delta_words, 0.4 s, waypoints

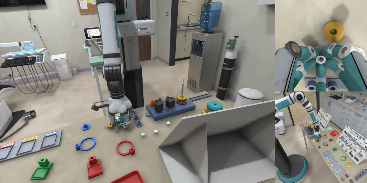R -103 440 503, 0 100 0, 55 0 84, 18, tips 0 -18 145, 16 -5 146, 9 13 145, -10 13 146, -16 -6 145. Base. Camera 1319, -3 48 88, 100 7 0

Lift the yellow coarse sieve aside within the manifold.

R up 29 away 1 open 9t500497500i504499501m503504501r497504501l495499500
